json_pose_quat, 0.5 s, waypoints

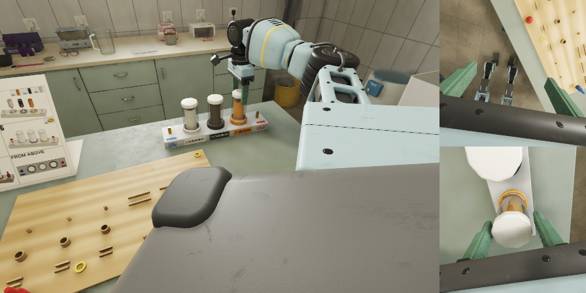R 309 -774 138, -2 0 -100, 65 -76 -1, 64. L 431 -34 317, 0 0 -100, 0 -100 0, 110. Base. Head -70 40. Camera 131 -80 499, 26 -72 -64, -94 -34 0
{"right": {"position": [0.309, -0.774, 0.138], "rotation": [0.005, -0.938, -0.346, 0.007], "gripper": 0.064}, "left": {"position": [0.431, -0.034, 0.317], "rotation": [0.000, -1.000, 0.000, 0.000], "gripper": 0.110}, "base": [0.000, 0.000, 0.000], "head": [-1.221, 0.695]}

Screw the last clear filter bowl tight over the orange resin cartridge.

{"right": {"rotation": [0.009, -0.617, -0.787, 0.003]}, "left": {"position": [0.431, -0.034, 0.318]}, "head": [-1.220, 0.696]}
